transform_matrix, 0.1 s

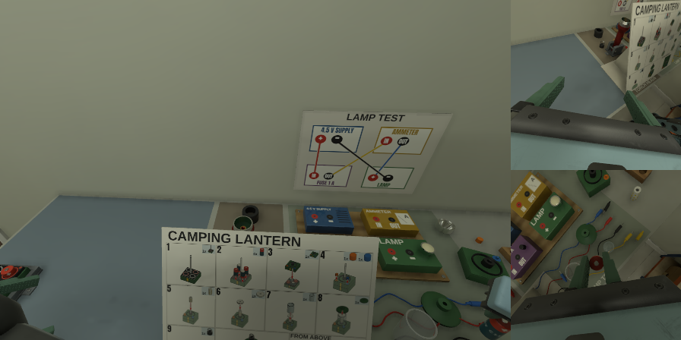R 434 -322 192, 42 -18 -89, -38 -92 1, 25. L 201 447 199, 76 -37 -53, -45 -89 -4, 110. Base. Camera 134 26 629, 77 25 -58, 31 -95 0
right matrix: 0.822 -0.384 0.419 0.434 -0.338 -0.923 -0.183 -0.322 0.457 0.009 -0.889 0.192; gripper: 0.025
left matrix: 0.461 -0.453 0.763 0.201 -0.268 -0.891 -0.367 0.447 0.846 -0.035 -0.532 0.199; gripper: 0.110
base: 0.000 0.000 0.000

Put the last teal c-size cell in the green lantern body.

right matrix: 0.822 -0.385 0.419 0.433 -0.338 -0.923 -0.184 -0.321 0.458 0.009 -0.889 0.192; gripper: 0.015
left matrix: 0.461 -0.453 0.763 0.201 -0.267 -0.891 -0.367 0.447 0.846 -0.035 -0.532 0.199
base: -0.005 0.011 0.000
